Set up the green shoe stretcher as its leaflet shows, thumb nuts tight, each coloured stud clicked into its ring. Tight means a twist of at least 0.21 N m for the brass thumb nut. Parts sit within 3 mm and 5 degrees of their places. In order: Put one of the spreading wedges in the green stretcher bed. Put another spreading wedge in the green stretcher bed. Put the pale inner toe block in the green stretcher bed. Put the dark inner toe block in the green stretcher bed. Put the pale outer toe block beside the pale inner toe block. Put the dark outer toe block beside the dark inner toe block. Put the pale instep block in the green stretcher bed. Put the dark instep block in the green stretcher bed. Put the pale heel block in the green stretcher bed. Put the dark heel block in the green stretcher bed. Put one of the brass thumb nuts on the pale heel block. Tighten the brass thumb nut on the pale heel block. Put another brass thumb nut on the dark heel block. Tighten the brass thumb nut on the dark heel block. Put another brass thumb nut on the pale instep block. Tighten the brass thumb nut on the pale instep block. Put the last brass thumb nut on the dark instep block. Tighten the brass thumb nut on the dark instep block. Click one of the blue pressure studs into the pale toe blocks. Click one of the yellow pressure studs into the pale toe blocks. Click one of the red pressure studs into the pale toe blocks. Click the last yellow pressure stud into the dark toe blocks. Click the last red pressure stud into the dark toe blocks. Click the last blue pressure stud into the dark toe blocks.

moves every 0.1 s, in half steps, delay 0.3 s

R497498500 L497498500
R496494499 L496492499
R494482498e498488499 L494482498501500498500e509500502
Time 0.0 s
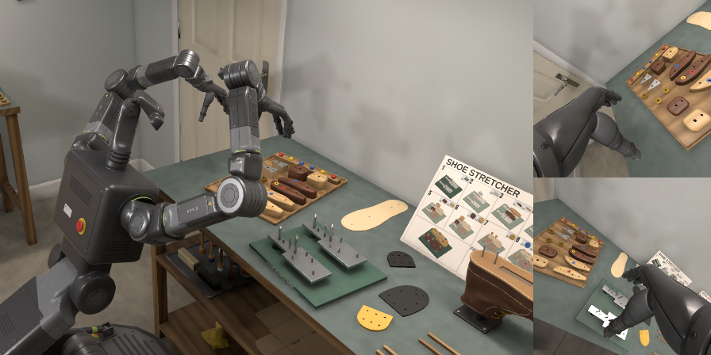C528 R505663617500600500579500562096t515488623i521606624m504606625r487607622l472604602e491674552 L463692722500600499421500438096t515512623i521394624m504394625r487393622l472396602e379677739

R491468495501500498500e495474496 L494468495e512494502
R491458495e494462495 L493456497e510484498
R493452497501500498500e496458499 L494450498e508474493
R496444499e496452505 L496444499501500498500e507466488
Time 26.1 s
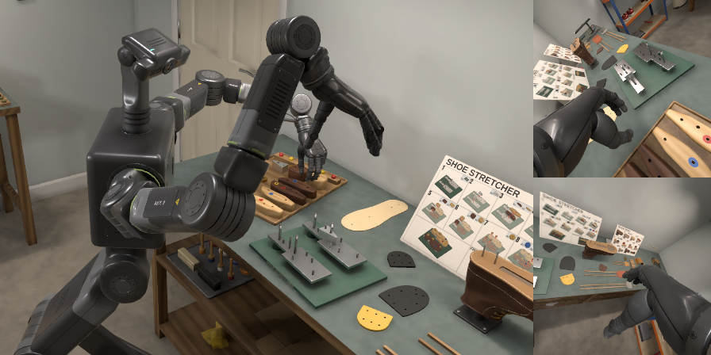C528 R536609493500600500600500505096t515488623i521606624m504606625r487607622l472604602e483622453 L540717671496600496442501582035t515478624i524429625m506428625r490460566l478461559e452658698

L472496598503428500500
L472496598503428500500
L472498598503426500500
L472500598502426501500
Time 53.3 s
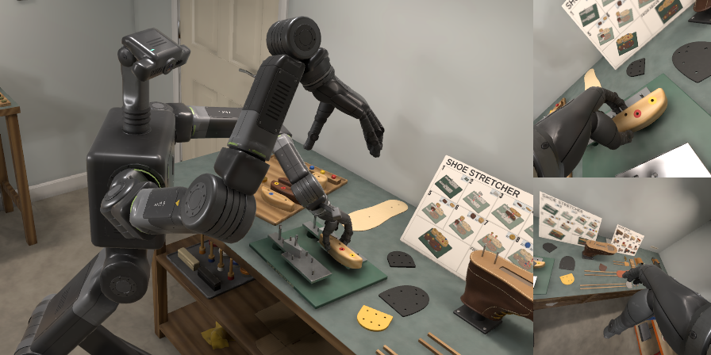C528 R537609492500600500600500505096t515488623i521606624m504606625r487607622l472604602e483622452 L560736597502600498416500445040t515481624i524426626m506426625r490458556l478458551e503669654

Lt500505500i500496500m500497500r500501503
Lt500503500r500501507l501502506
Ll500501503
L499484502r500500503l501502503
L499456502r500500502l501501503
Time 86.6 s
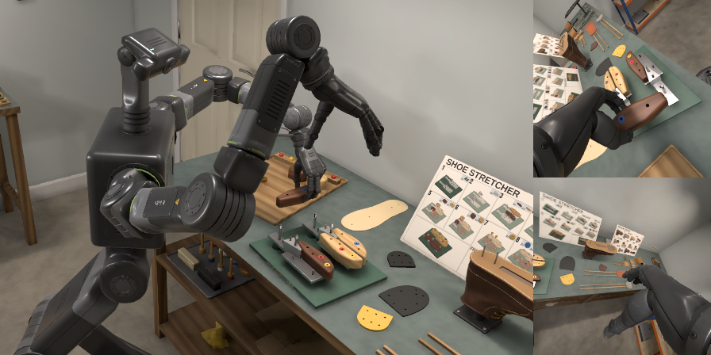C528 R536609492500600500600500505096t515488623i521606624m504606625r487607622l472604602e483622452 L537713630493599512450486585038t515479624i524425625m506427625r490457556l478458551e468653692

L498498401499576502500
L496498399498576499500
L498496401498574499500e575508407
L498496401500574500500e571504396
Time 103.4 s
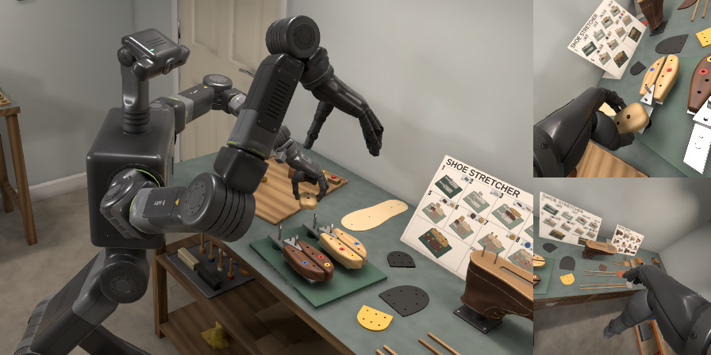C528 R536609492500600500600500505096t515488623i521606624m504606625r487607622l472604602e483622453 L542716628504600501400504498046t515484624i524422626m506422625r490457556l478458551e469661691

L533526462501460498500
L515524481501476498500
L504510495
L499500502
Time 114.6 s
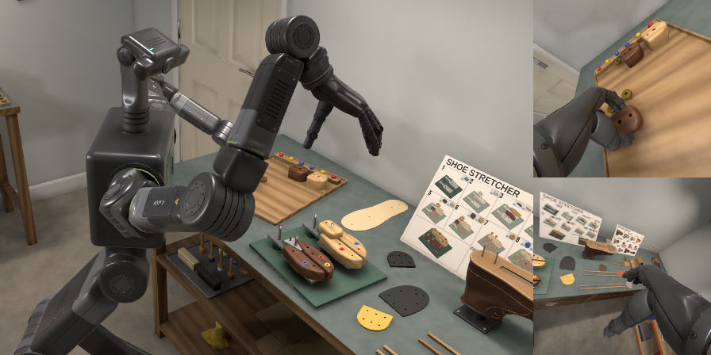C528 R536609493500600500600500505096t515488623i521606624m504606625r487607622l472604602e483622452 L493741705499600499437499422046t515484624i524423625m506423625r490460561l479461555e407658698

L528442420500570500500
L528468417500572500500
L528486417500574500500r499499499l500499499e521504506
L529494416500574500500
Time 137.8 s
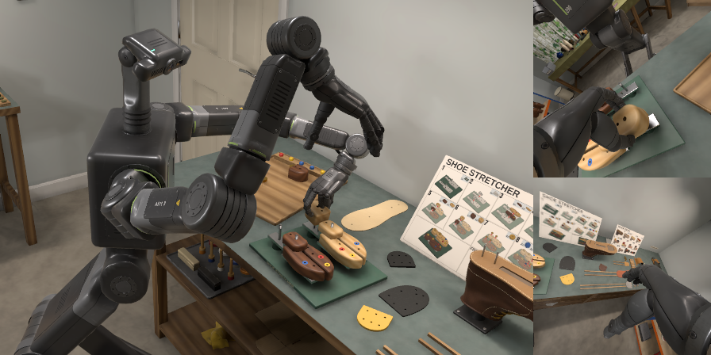C528 R536609492500600500600500505096t515488623i521606624m504606625r487607622l472604602e483622453 L548723624497600502582501557052t515488624i524421625m506420625r490457556l478459551e501667658

Lt503472495i498514498m500512498
hold
hold
L497498500
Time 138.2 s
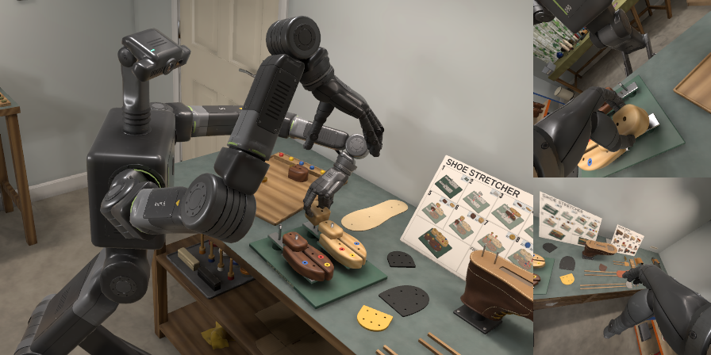C528 R536609492500600500600500505096t515488623i521606624m504606625r487607622l472604602e483622453 L548724624497600502582501557052t515488624i523421625m506420625r490457556l478459551e501667658

L498494499
hold
hold
hold
L497498500
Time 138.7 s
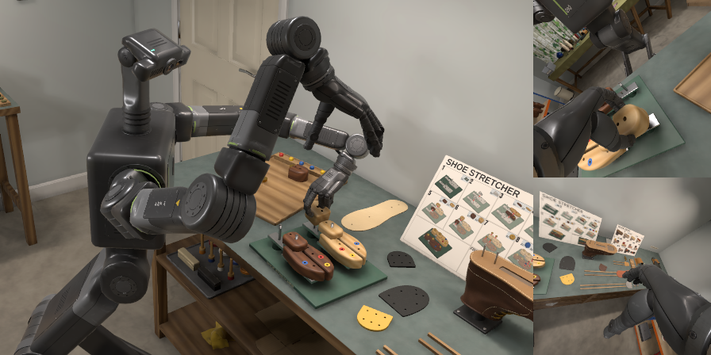C528 R537609492500600500600500505096t515488623i521606624m504606625r487607622l472604602e483622453 L548723624497600502582501557052t516488624i523421625m506421625r490457556l478459551e501667658

L497500500
L497502500
Lt501472494
L497504500
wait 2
L497502500498500499500
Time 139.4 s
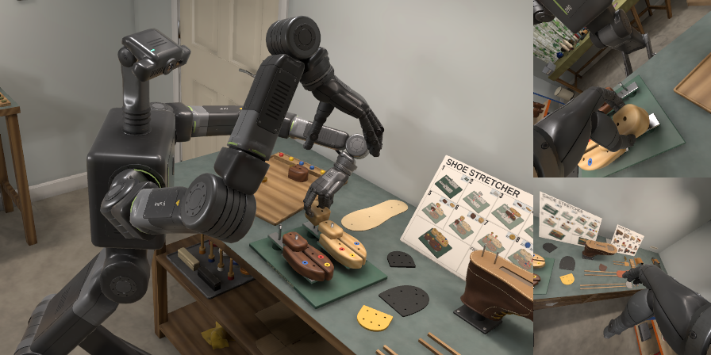C528 R536609492500600500600500505096t515488623i521606624m504606625r487607622l472604602e483622453 L548724624497600502582501557052t516488624i523421625m506421625r490457556l478459551e501668658

L496502502495500496500
L495498503491502495500t500472495
L495496503489504494500
L495494506488504493500
L495492506486502492500
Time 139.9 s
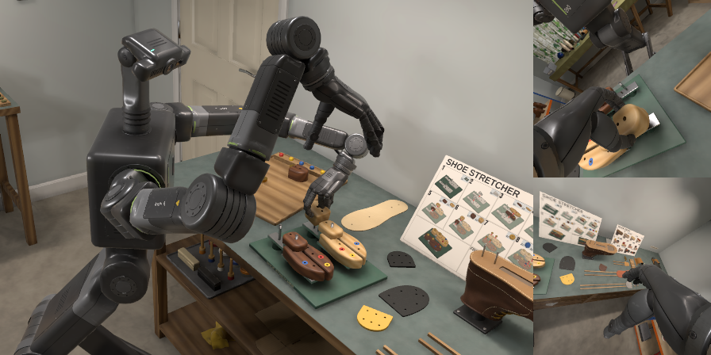C528 R536609492500600500600500505096t515488623i521606624m504606625r487607622l472604602e483622453 L548724624499600500582501557052t516488624i523420625m506421625r490457556l478459551e501668659

L495490506486502492500
L496492505488502493500
L496494505491502495500
L496496502494502498500
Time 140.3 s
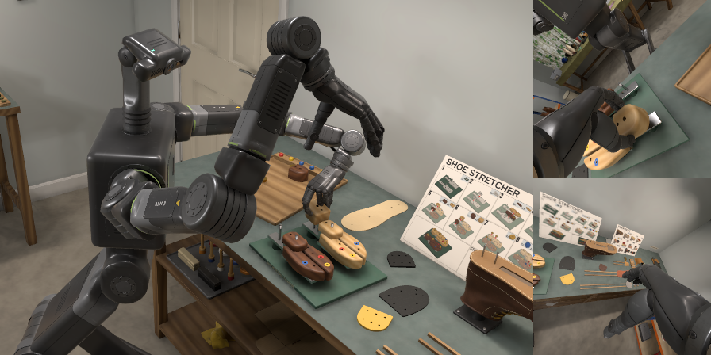C528 R537609492500600500600500505096t515488623i521606624m504606625r487607622l472604602e483622453 L548723624504600492583501555052t515488624i523420625m506420626r490457556l478459551e498668663

hold
L499496502498500499500
hold
hold
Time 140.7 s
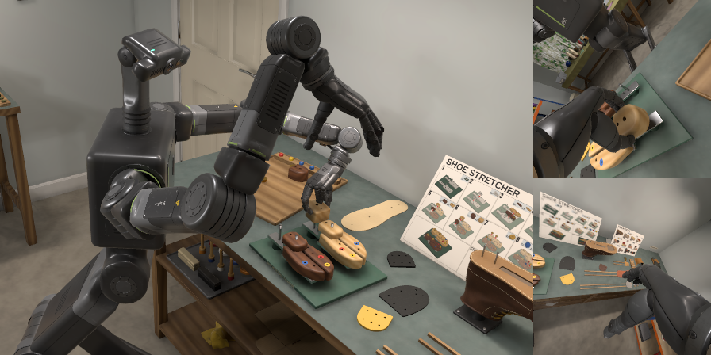C528 R536609492500600500600500505096t515488623i521606624m504606625r487607622l472604602e483622453 L548722625507599486584502554052t514488624i523421625m506420626r490457556l478459551e496669666

L497498500
L497498500498500499500
L497500503495498496500
L496500505494496495500
hold
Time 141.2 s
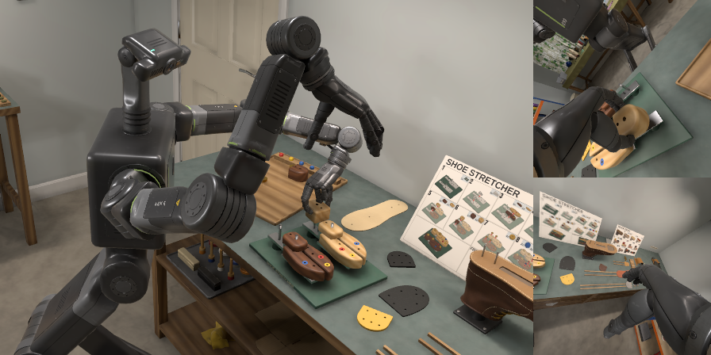C528 R536609492500600500600500505096t515488623i521606624m504606625r487607622l472604602e483622453 L548722625507599486584502554052t514488624i523421625m506420626r490457556l478459551e496669666

L497500500
L497504500
L499504502
L499504502
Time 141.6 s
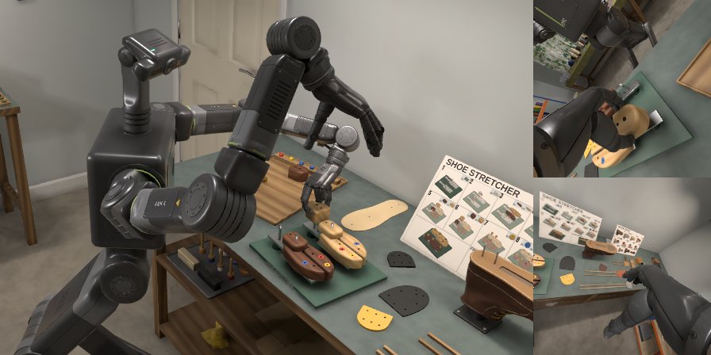C528 R536609492500600500600500505096t515488623i521606624m504606625r487607622l472604602e483622453 L548722625510598483583502555052t514488624i523421625m506420626r490457556l478459551e494670668

L497502500
L497504500
hold
hold
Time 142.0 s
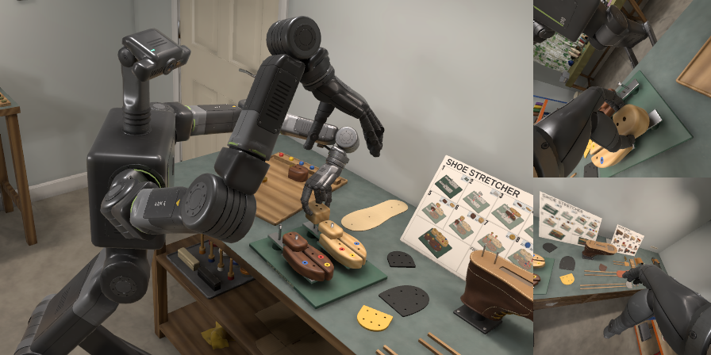C528 R537609492500600500600500505096t515488623i521606624m504606625r487607622l472604602e483622453 L548723625510598483583501555052t514488624i523421625m506420626r490457556l478459551e494670668

hold
L497502500
L497506500
L497510500
L498510499
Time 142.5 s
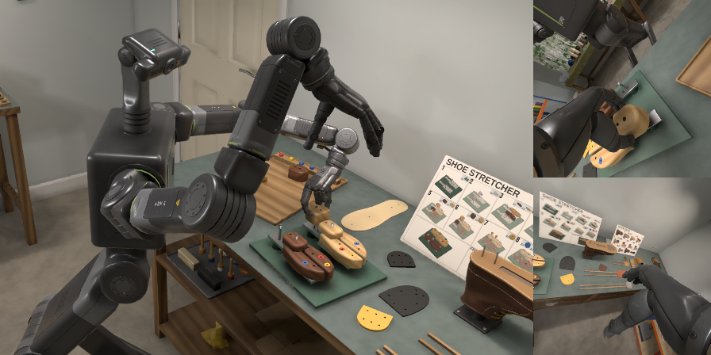C528 R536609492500600500600500505096t515488623i521606624m504606625r487607622l472604602e483622453 L548724625510598483583501555052t514488624i523421625m506420626r490457556l478459551e494670668

L498512499
L499516502e504502495
L499522502e505506494
L499526502500500500500e502508494
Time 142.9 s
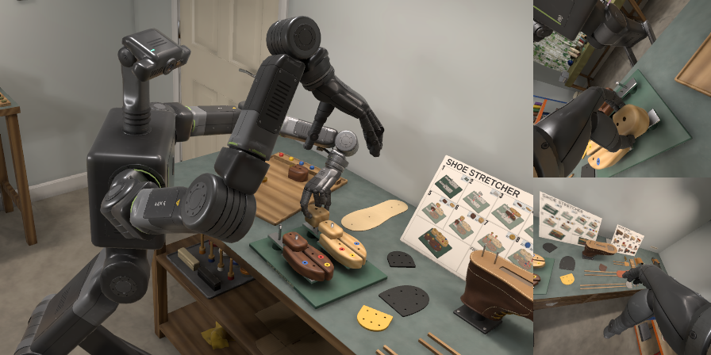C528 R536609492500600500600500505096t515488623i521606624m504606625r487607622l472604602e483622453 L548726625509598483583502555052t514488624i523421625m506420626r490457556l478459551e494672668

L497524500
L497518500
hold
hold
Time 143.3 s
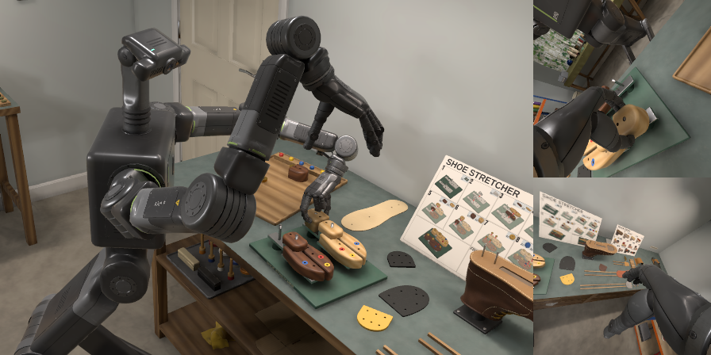C528 R536609492500600500600500505096t515488623i521606624m504606625r487607622l472604602e483622452 L548731625509598483583502555052t514488624i523421625m506420626r490457556l478459551e495673667

hold
Lt502479497i499510499m500510498
Lt501493500i500503500m500503500
Lt500501500i500499500m500499500
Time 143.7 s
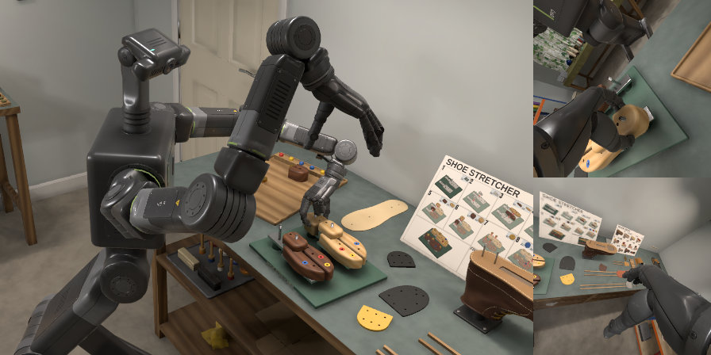C528 R536609492500600500600500505096t515488623i521606624m504606625r487607622l472604602e483622452 L548734625509598483583502555052t514488624i523421625m506420626r490457556l478459551e495674667

Lt500501500i500499500
L498500499t500501500i500498500m500498500
Lt500501500i500498500m500498500
Lt500505500i500494500m500494500r500501501l500501501
Lr500501502l500501504
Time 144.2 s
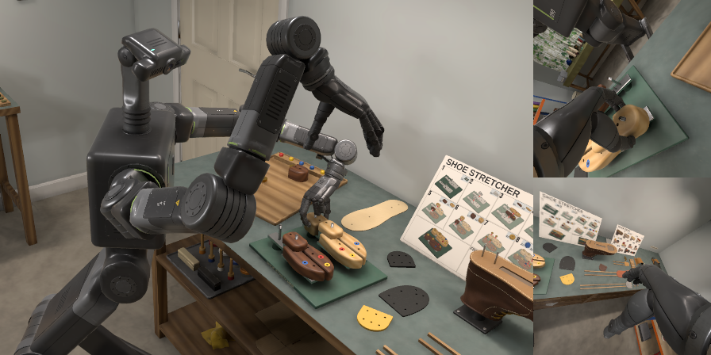C528 R536609492500600500600500505096t515488623i521606624m504606625r487607622l472604602e483622453 L548734625509598483583502555056t515490624i523419625m507419626r490457556l478459551e495674667

Lt500503500r500502506l500501503
Lr500501504l501501506
L499492502t500499500r500501507l501501504
L499468502r500501505l501501504
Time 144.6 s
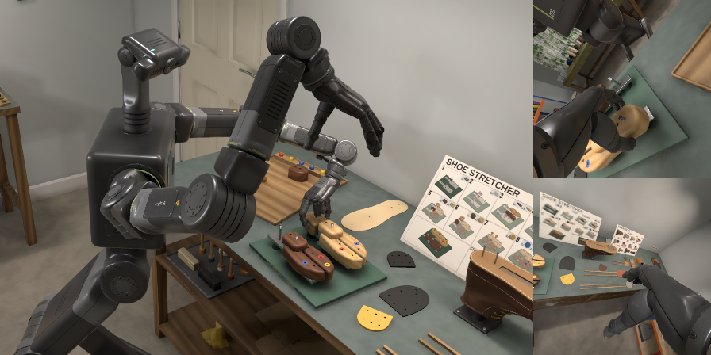C528 R536609492500600500600500505096t515488623i521606624m504606625r487607622l472604602e483622453 L548734625509598483583502555066t515494624i523413625m507413626r490458558l478460553e495674666

L497440503500498500500r500501503
L496420515500486500500r500500502
L492416532502470501500r500500501e473462543
L490440554502450501500e454470560
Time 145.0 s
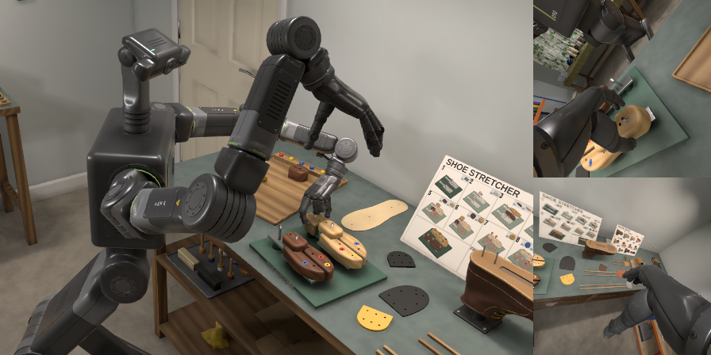C528 R537609492500600500600500505096t515488623i521606624m504606625r487607622l472604602e483622453 L548728625510598483583502556066t515494624i523413625m507413626r490460565l479461559e495672667

L489472568503436503500e439486566
L488496575502428504500e428494567
L490498576500428503500
L490500576500426503500
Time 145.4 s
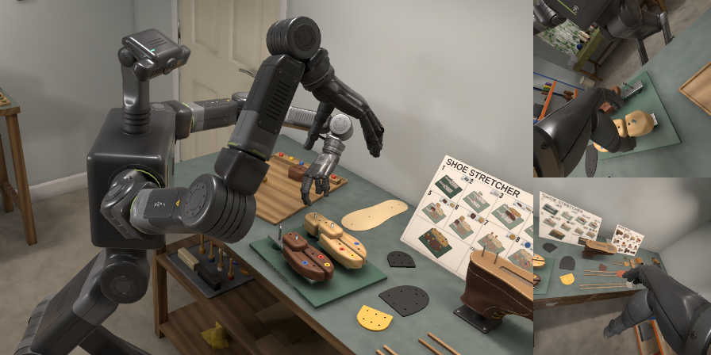C528 R536609492500600500600500505096t515488623i521606624m504606625r487607622l472604602e483622453 L547717635513598488563501578066t515494624i523413625m507413626r490460566l479461559e486666678

L491498575500426503500
L488498575502426504500
L489496574500428503500
L491496575500428503500
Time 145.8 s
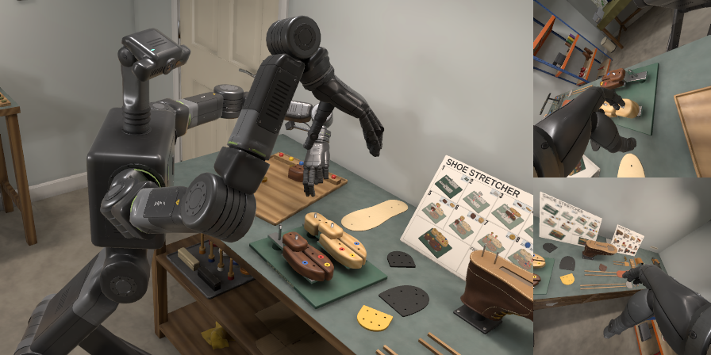C528 R536609492500600500600500505096t515488623i521606624m504606625r487607622l472604602e483622453 L545717650514599496516502599066t515494624i523413625m507413626r490460566l479461559e471666690

L491498575499428504500
L491498575499428504500
L491498575497428503500
L491498575499428502500
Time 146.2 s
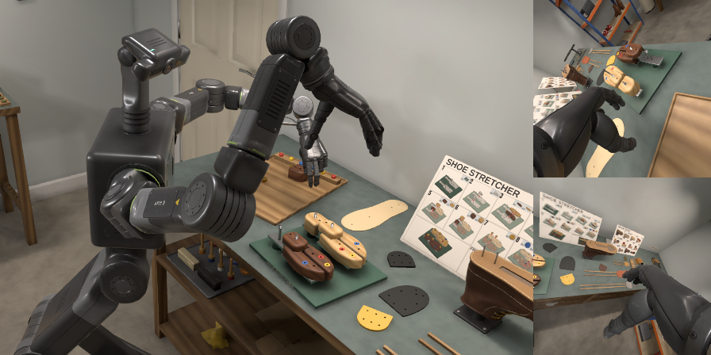C528 R536609492500600500600500505096t515488623i521606624m504606625r487607622l472604602e483622453 L544717664512599502473501596066t515494624i523413625m507413626r490460566l479461559e460665695

L491498575497426503500
L492498576497426503500
L492498576497426503500
L494498575497428503500
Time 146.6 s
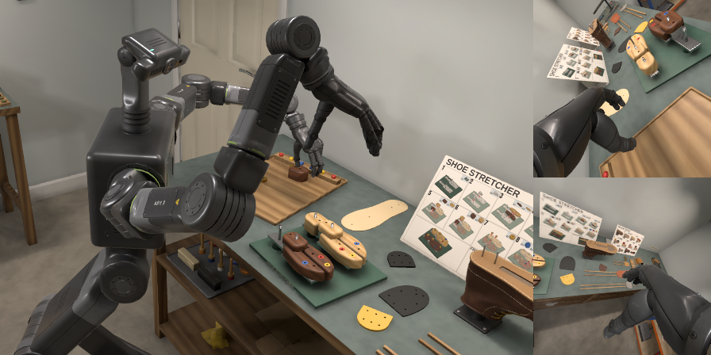C528 R536609493500600500600500505096t515488623i521606624m504606625r487607622l472604602e483622453 L542717679508600506430501572066t515494624i523413625m507413626r490460566l479461559e448663699

L494496575497426500500
L492496576497426500500
L492498576496426499500
L492500576496426499500
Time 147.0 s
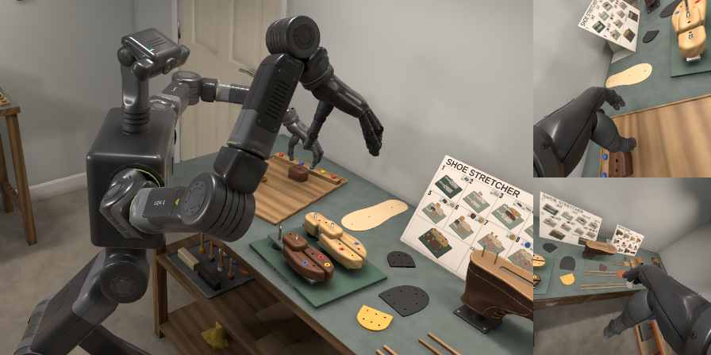C528 R536609493500600500600500505096t515488623i521606624m504606625r487607622l472604602e483622453 L540717695502600506404500529066t515494624i523413625m507413626r490460566l479461559e440661701

L492504576496426499500
L492510576496426499500
L492522576496426499500e520498501
L493542572498430499500
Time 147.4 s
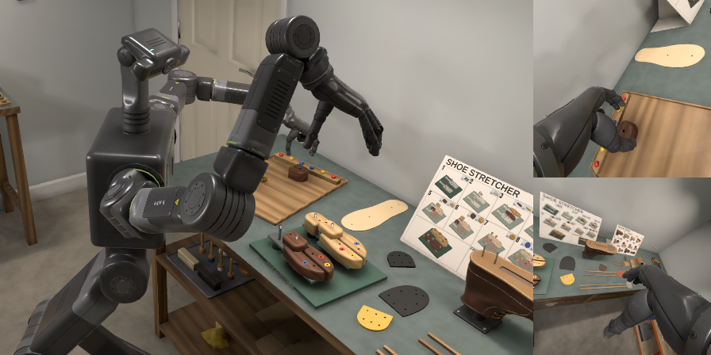C528 R536609493500600500600500505096t515488623i521606624m504606625r487607622l472604602e483622453 L539717710500600503402501479066t515494624i523413625m507413626r490460566l479461559e437661701

L494556565498436499500
L494566542498456499500
L497560523498476499500
L498536506501492498500
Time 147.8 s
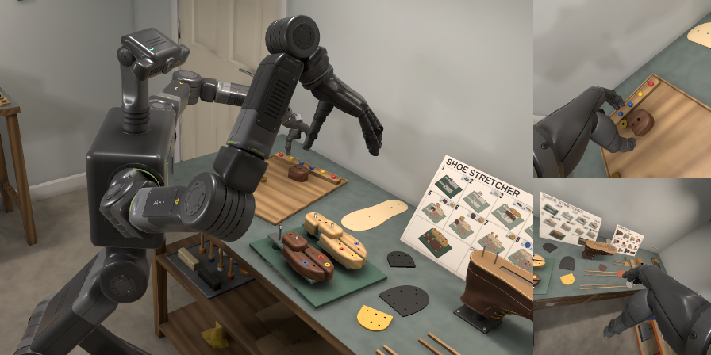C528 R536609493500600500600500505096t515488623i521606624m504606625r487607622l472604602e483622452 L537725727500600500427500431066t515494624i523413625m507413626r490460566l479461559e442661700

L497514500
hold
L500496497
hold
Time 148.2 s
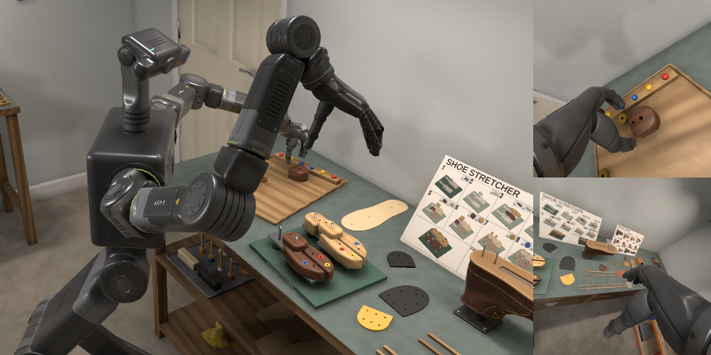C528 R536609493500600500600500505096t515488623i521606624m504606625r487607622l472604602e483622452 L537734730500600500435500424066t515494624i523413625m507413626r490460566l479461559e445664700

hold
hold
L501496496
hold
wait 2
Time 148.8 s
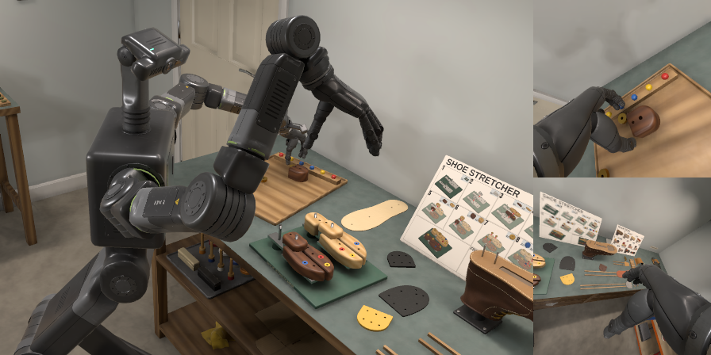C528 R536609493500600500600500505096t515488623i521606624m504606625r487607622l472604602e483622452 L537734730500600500435500424066t515494624i523413625m507413626r490460566l479461559e445664700

L506504492
L513512487
L517524485
L513528490
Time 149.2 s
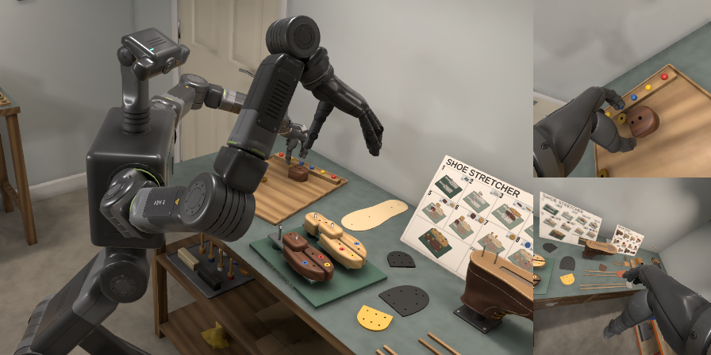C528 R536609493500600500600500505096t515488623i521606624m504606625r487607622l472604602e483622453 L537734729500600500435500424066t515494624i523413625m507413626r490460566l479461559e445664700

L506532492
L501530496
L500524497
L500518497
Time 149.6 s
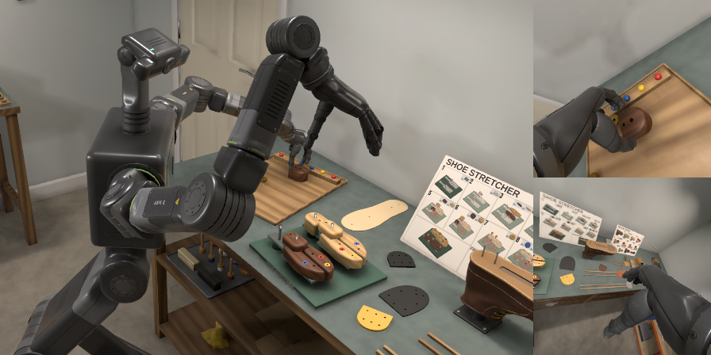C528 R536609493500600500600500505096t515488623i521606624m504606625r487607622l472604602e483622452 L540740727500600500435500424066t515494624i523413625m507413626r490460566l479461559e449666699

L498508499
L498502499
hold
hold
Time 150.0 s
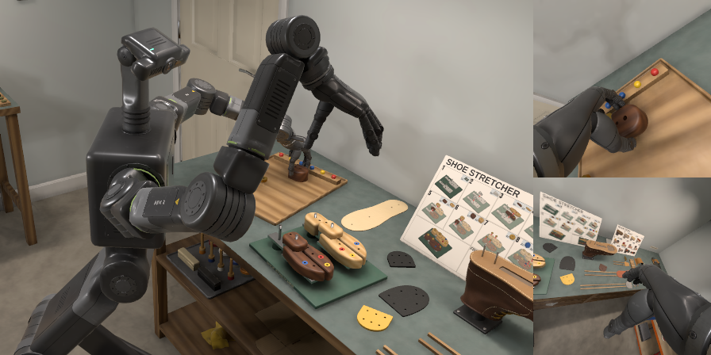C528 R536609493500600500600500505096t515488623i521606624m504606625r487607622l472604602e483622453 L540744727500600500435500424066t515494624i523413625m507413626r490460566l479461559e450667698

Lt500495500i501505500m500505500
hold
Lt500495500i500505500m500505500
Lt500496500i500505500m500505500
Lt500496500i500505500m500506500
Lt500499500i500501500m500501499
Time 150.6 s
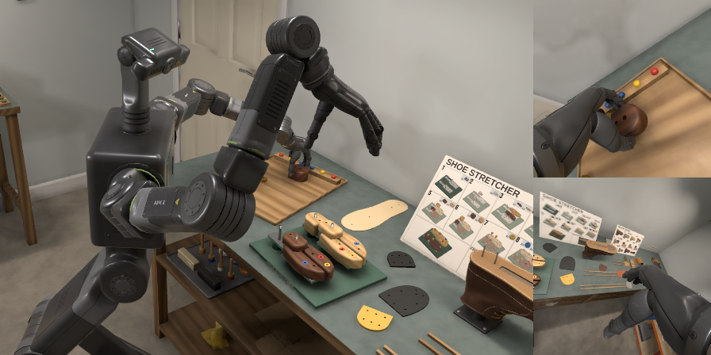C528 R536609493500600500600500505096t515488623i521606624m504606625r487607622l472604602e483622452 L540744727500600500435500424059t515491624i524416625m507416626r490460566l479461559e450667698

Lt501489499i499504499m500504498r500500499l500500499
Lt502479497i499508499m500508498r500500497l500500497
Lt502472495i499512498m499512497l501500497
Lt502474496i499512499r500500497
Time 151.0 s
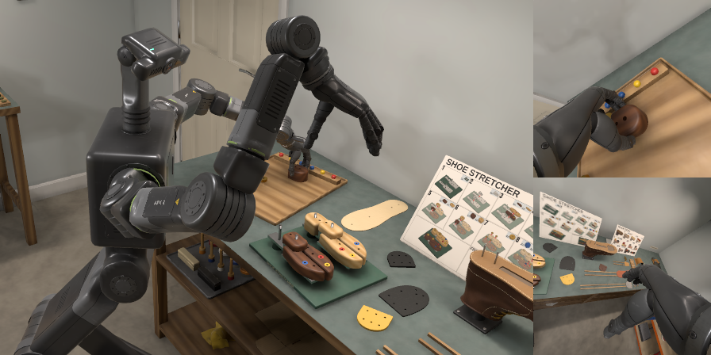C528 R536609493500600500600500505096t515488623i521606624m504606625r487607622l472604602e483622453 L540744727500600500435500424055t515489624i524419625m507419625r490460566l479461559e450667698

L500482497t501473495i499515498m499514497r500500497l501499498
L500454497l501500498
L498420490500506500500r500500497l500500498
L496394479500516500500i499514498m500514497r500500497l500500498
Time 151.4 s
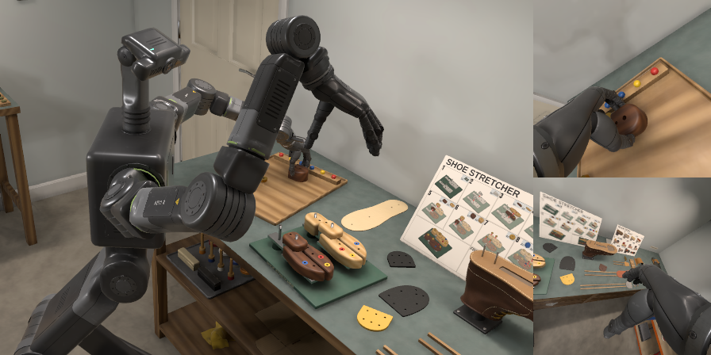C528 R536609493500600500600500505096t515488623i521606624m504606625r487607622l472604602e483622453 L540744727500600500435500424052t515487624i523420625m506420625r490460562l479461556e450667698

L493384461500530500500
L488390439500548500500r500499498l500499498
L484412421499564502500
L486442412499570502500
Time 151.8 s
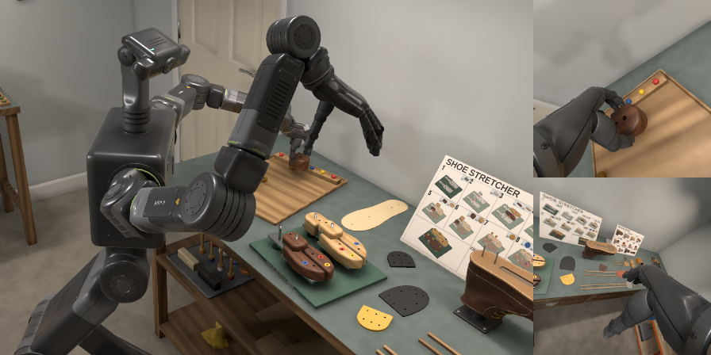C528 R536609493500600500600500505096t515488623i521606624m504606625r487607622l472604602e483622453 L540726723500600500428500431052t514487624i524420625m506420625r490460559l479460553e444662700

L486466409500574500500r499499498l500499499
L487484407500574500500
L486494409499574502500
L486498409499574502500r500498499l500499499
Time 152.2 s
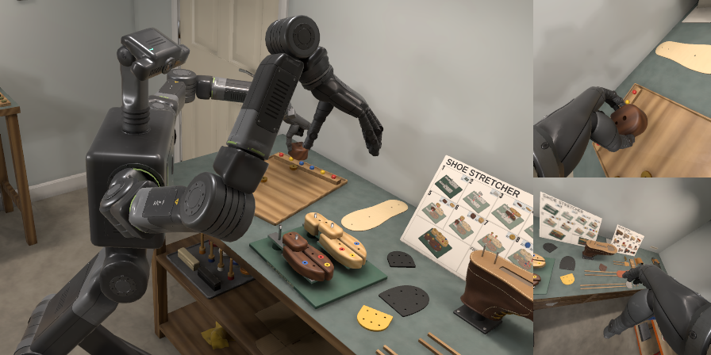C528 R536609493500600500600500505096t515488623i521606624m504606625r487607622l472604602e483622453 L537712707500600500404500470052t514487624i524420625m506420625r490459557l479459552e435659701

L486498409497574500500
L487500407497574500500
L486500406497574500500
L484500408500574500500
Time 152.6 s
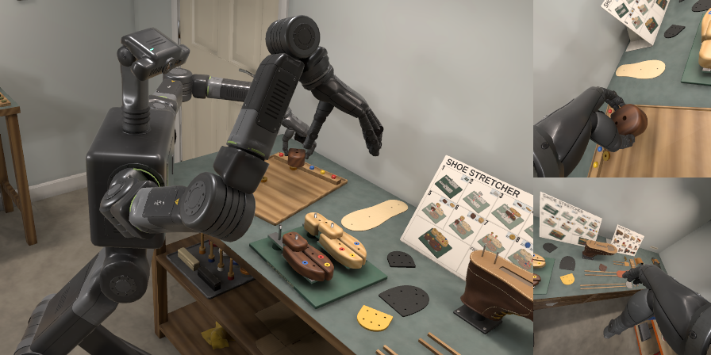C528 R536609493500600500600500505096t515488623i521606624m504606625r487607622l472604602e483622453 L534712692500600501401500514052t514487624i524420625m506420625r490458556l478458551e433659701

L484498408500574500500e537502499
L486498409500574500500e545500495
L488496410500572500500
L486498409499574502500
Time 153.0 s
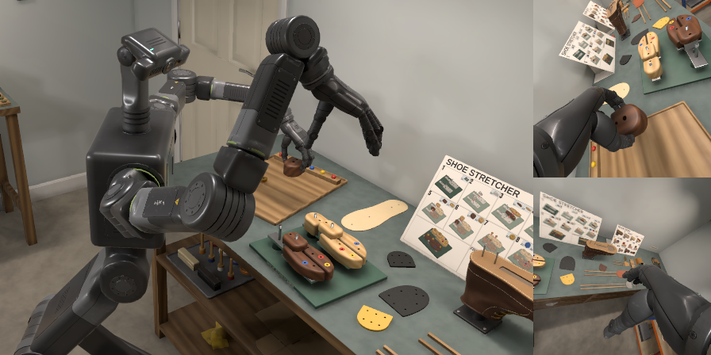C528 R536609493500600500600500505096t515488623i521606624m504606625r487607622l472604602e483622453 L531712671500600500424500566052t514487624i524420625m506420625r490457556l478458550e439660701

L485498411499572502500
L486498412500572500500
L485498411500574500500
L485498411499574502500e578506470
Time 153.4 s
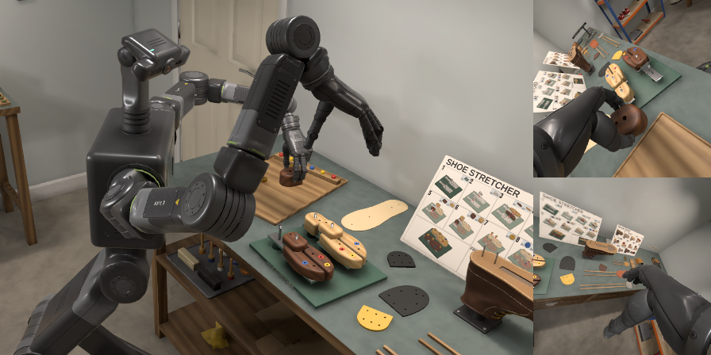C528 R536609492500600500600500505096t515488623i521606624m504606625r487607622l472604602e483622453 L529712656500600500460500592052t514487624i524420625m506420625r490457556l478458550e447661700

L488498410499572502500e583502464
L488498410500572500500
L485500411500572500500
L485496411500572500500
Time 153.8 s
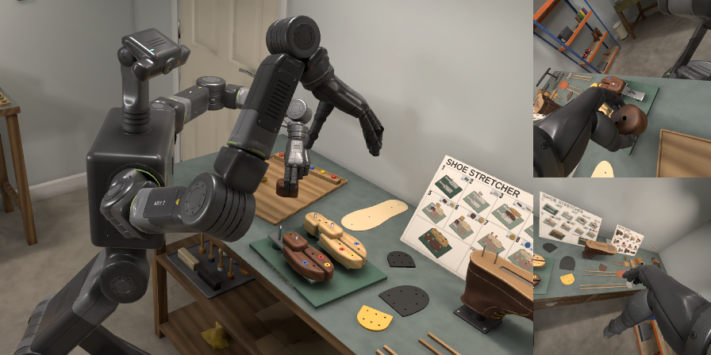C528 R536609492500600500600500505096t515488623i521606624m504606625r487607622l472604602e483622453 L526712638500600500510500600052t514487624i524420625m506420625r490457556l478458550e461662695

L485500413500572500500
L485504413500572500500e585500427
L486518425500560500500e570504433
L491534451500538500500
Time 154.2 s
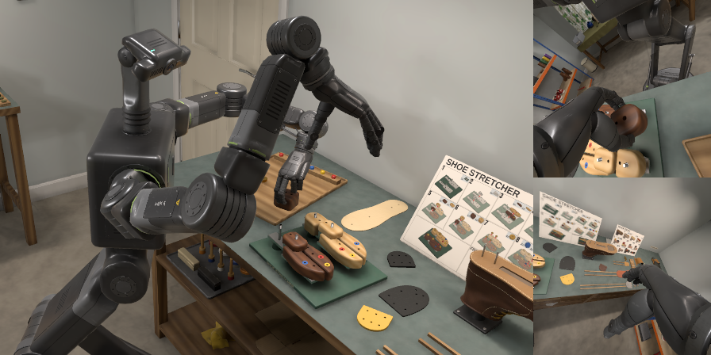C528 R537609492500600500600500505096t515488623i521606624m504606625r487607622l472604602e483622453 L524712620500600500556500583052t514487624i524420625m506420625r490457556l478458550e477664686

L492538475500520500500
L495522493
hold
hold
